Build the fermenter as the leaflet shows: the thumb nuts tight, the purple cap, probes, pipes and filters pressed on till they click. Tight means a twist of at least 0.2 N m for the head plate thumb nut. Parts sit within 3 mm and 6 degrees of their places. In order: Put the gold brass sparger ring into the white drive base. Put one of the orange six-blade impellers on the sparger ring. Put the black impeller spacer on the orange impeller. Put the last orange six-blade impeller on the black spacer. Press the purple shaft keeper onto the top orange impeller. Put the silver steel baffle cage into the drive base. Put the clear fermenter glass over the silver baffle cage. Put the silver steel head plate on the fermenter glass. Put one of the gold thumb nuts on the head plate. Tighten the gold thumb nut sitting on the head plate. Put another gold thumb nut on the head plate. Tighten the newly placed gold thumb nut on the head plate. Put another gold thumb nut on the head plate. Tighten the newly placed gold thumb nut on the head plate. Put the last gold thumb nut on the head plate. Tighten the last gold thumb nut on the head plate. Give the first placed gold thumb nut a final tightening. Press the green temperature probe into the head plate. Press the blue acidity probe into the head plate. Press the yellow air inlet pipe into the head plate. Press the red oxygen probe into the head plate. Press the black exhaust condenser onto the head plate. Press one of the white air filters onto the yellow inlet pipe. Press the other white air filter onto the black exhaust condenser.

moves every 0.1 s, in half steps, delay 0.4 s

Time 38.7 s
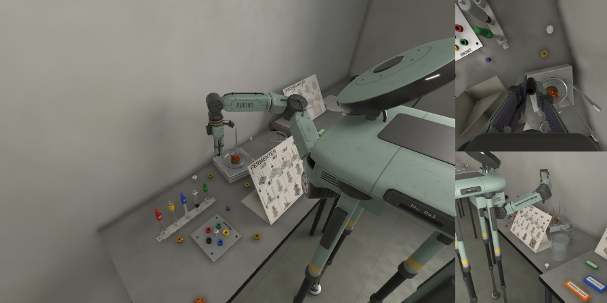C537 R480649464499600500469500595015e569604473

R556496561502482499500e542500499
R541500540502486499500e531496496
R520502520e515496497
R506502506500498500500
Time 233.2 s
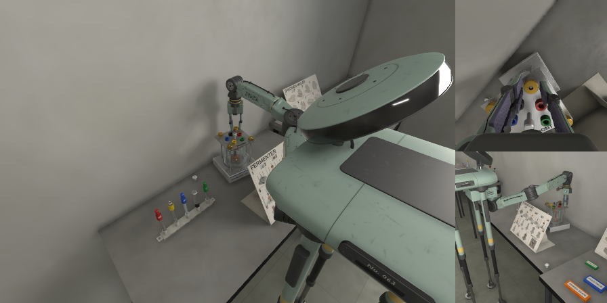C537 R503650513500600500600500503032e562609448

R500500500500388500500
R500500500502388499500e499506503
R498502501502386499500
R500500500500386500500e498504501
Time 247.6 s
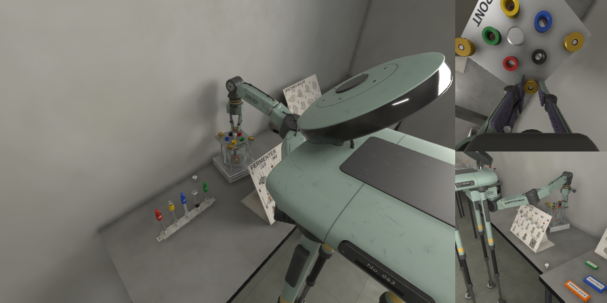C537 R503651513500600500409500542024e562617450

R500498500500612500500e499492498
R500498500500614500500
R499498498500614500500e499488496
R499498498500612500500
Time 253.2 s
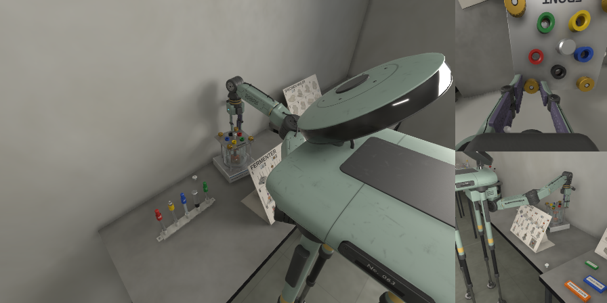C537 R503650513500600500412500452031e562617451

R500500500500612500500
R500500500500612500500e501492497
R502500499500612500500
R502500499500610500500e502494499
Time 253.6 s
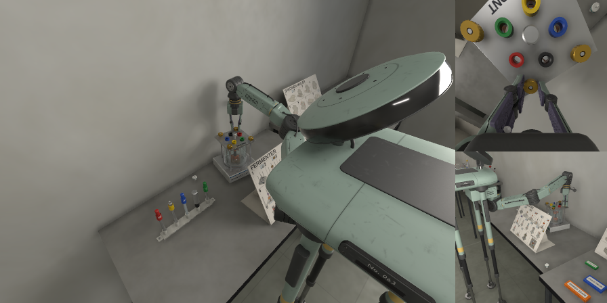C537 R503650513500600500402500521025e562617451

R502500499500612500500
R500500500500610500500e499490498
R500500500500610500500
R500500500500610500500e501486494
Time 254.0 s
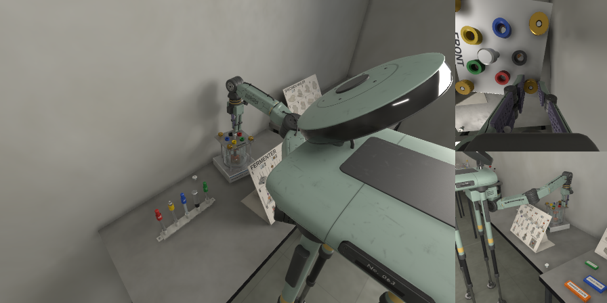C537 R503651513500600500449500586024e562616450

R500500500500612500500
R500500500500612500500
R500500500500610500500e501488494
R500500500500610500500
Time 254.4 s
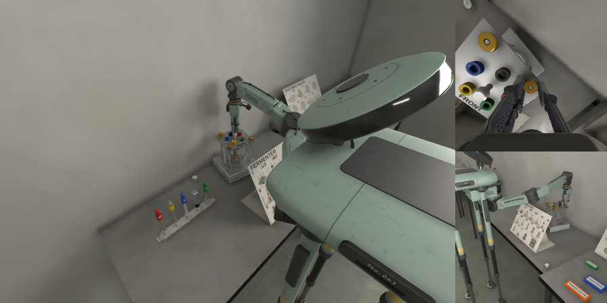C537 R503651513500600500528500596024e562614450

R500500500500610500500
R500500500500610500500e499492498
R500500500500612500500
R498500501500612500500e500486493
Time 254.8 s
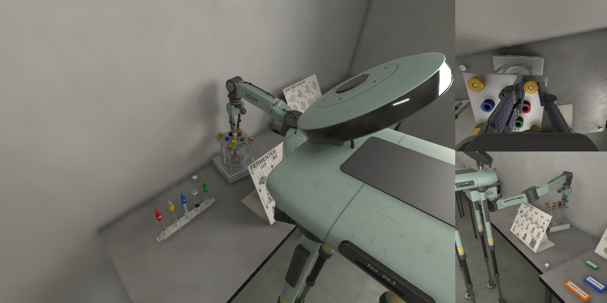C537 R503651513500600500589500546024e562612449

R498500501500610500500
R498498501500610500500e498486494
R498498501500612500500
R498498501500610500500e497482492
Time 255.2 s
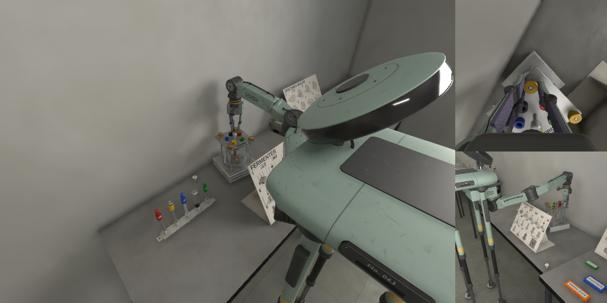C537 R503651513500600500594500466024e562610448

R498498501500610500500
R501498502502612499500
R501498502502606499500e498486494
R503498501500568500500
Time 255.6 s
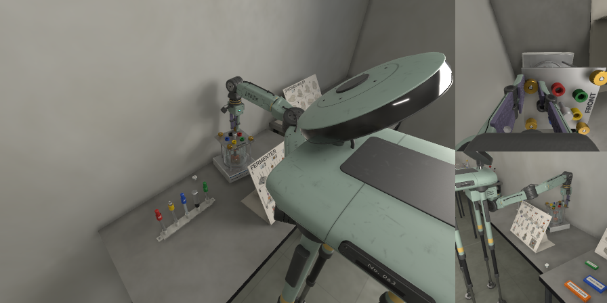C537 R503651513500600500540500408024e562608447

hold
hold
hold
R502498499500506500510
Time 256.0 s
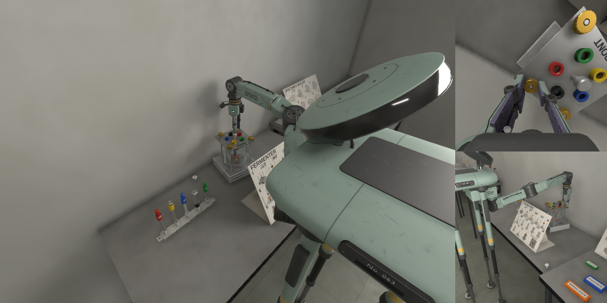C537 R502651513500600500468500405024e561605446

R502498499500506500508
hold
hold
R500494500
R500480500
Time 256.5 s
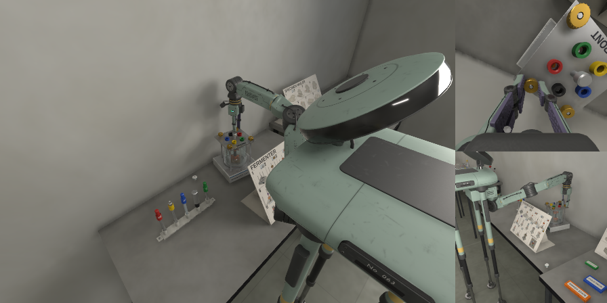C537 R502651513500600500463500407024e562604446

R499470498500492500500
R497468495500478500500
R497472492500468500500
R496478493500464500500
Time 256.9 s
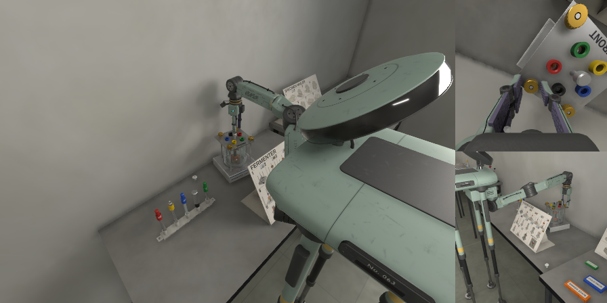C537 R503650513500600500462500408034e562604446

R496482491499462498500e495490496
R494486492500462500500
R494488492500462500500
R496490491500462500500
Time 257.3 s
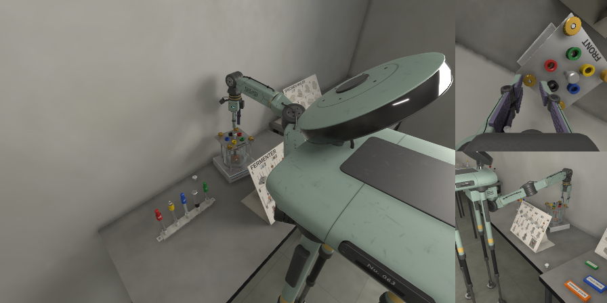C537 R502644512499600500474500403032e560602445

R496490491500462500500
R496490491500462500500
R494490492500462500500
R494492492500462500500e498494497
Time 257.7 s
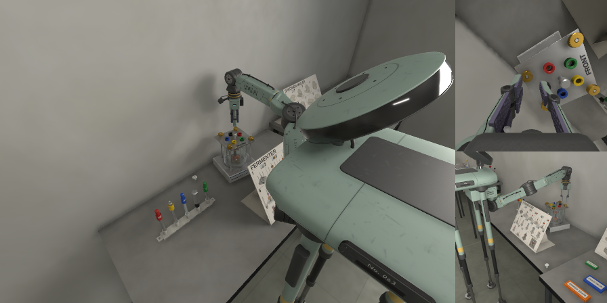C537 R501640510500600500502500400032e560601445

R493490490500462500500
R495490489500462500500
R492490488500462500500
R492492488500462500500
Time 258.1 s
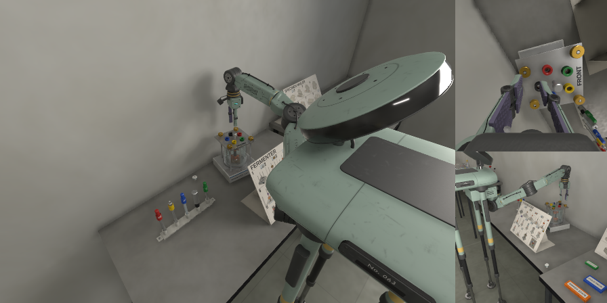C537 R500638508500600500530500405032e560601445

R488492489500462500500
R487492487500462500500
R481494482500462500500e494494499
R473496477500462500500
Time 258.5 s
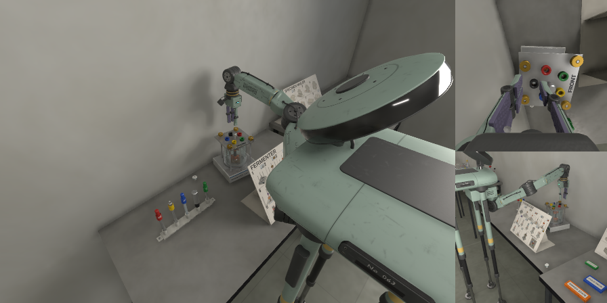C537 R499636506500600500556500417032e560601445

R468500478500462500500
R473504484500462500500
R480506492499462498500
R484506494500464500500
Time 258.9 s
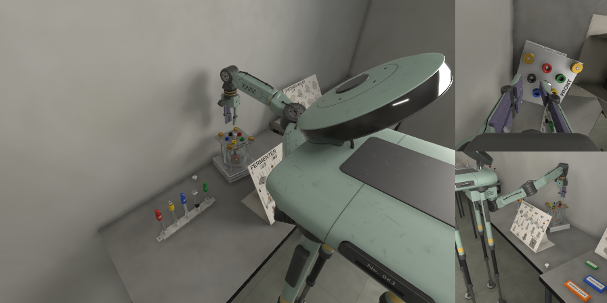C537 R496635503500600500577500436032e560601445

R485508495500462500500
R487508499500462500500e492504503
R488508500500462500500e492502503
R488508500500462500500e493506504
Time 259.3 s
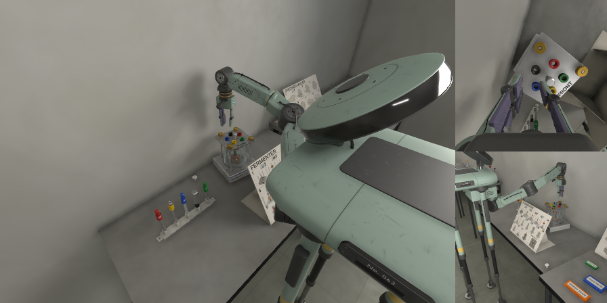C537 R491635500500600500592500460032e557602446

R490508499500464500500e493508504
R491510501500464500500e493510504
R491510504500462500500e493510504
R491508504500462500500
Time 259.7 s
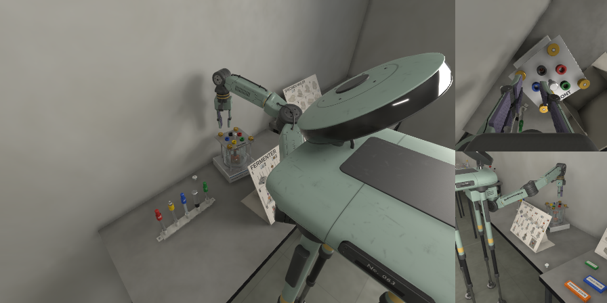C537 R488637499500600500599500488032e556603446

R491508501500462500500
R492510503500462500500
R492512503500462500500
R491512501500462500500
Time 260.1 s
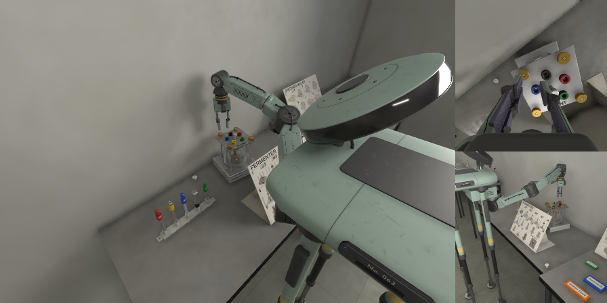C537 R485639499500600500599500516032e554605448

R491512501500462500500e495508503
R491514501500462500500e495506503
R492518503500468500500e497506502
R494520502500474500500
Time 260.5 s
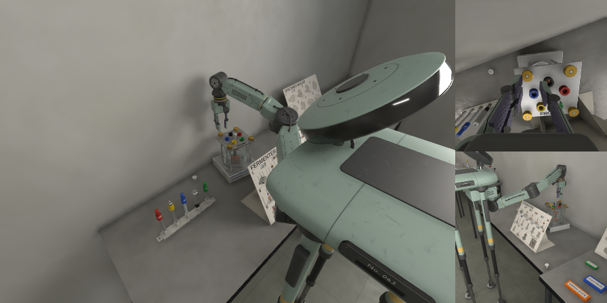C537 R484641500500600500590500543032e553608449

R496520501500484500500
R498520501
R500522500
R502522499
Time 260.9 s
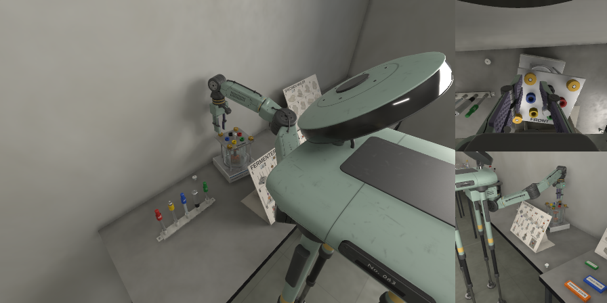C537 R482644500500600500575500566032e552609450

R501516502
hold
hold
R499500498500500500479
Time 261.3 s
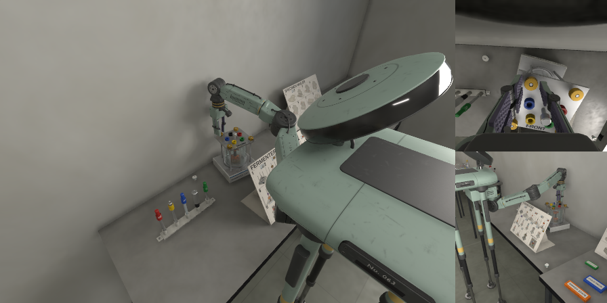C537 R481648500500600500570500571032e552612450

hold
hold
hold
hold
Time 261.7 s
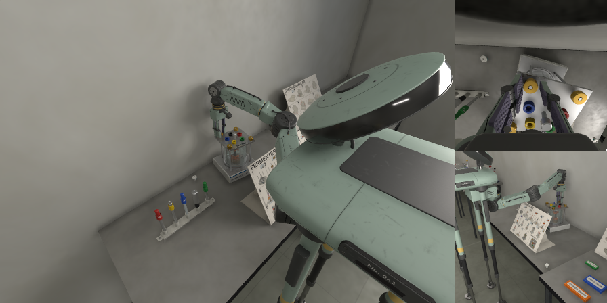C537 R481650500500600500571500571032e553613451

hold
hold
hold
hold
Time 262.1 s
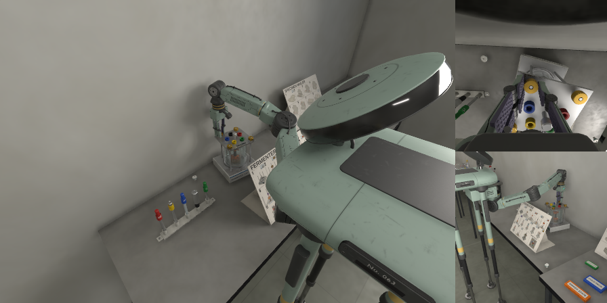C537 R481650500500600500570500571025e553613451

hold
R500500500500544500500
R500500500500588500500e502490496
R500500500500608500500
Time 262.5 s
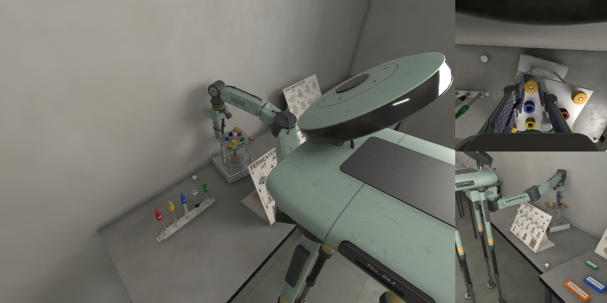C537 R481650500500600500570500571024e553613451

R500500500500606500500e503486493
R501500502500606500500
R501500502500610500500e501484494
R501500502500610500500
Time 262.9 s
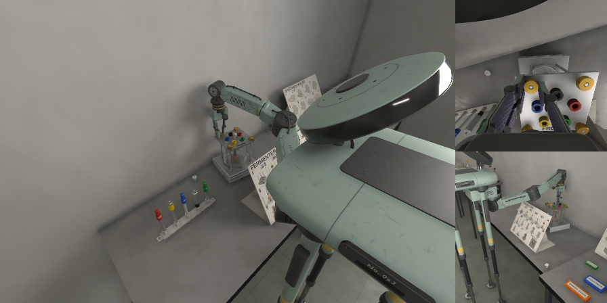C537 R481651500500600500593500536024e553612450

R500500500500600500500
R500500500500566500500
hold
R502500499500504500500
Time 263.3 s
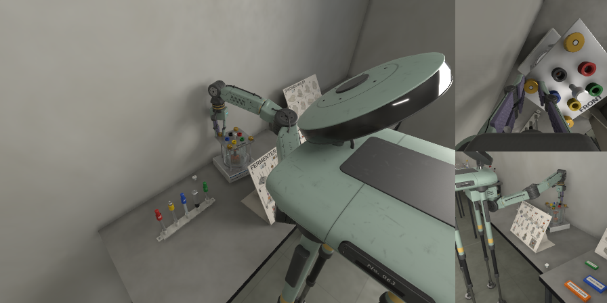C537 R481651500500600500591500459024e553609449

hold
hold
R500500500500542500500e498486494
R500500500500582500500
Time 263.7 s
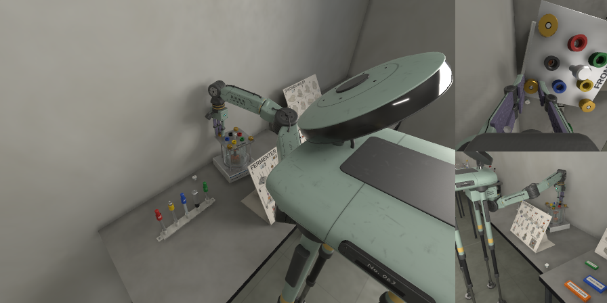C537 R481651500500600500569500428024e553608449

R502500499500598500500
R502500499500594500500e501484494
R502500499500562500500
R500500500500524500500
